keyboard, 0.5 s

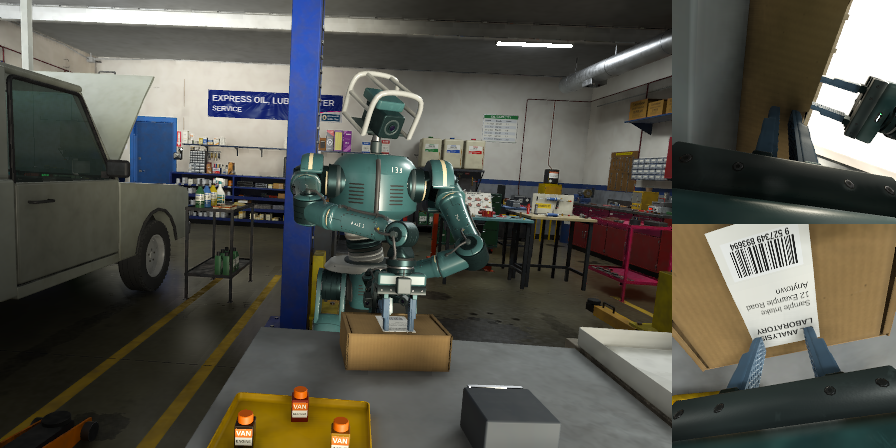R 161 345 994, 1 99 -12, 100 0 8, 46. L 149 381 1140, 7 25 -97, 2 -97 -25, 12. Base. Camera 1243, 1 12 99, 100 -5 0

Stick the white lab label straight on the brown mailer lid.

L> f4 s3
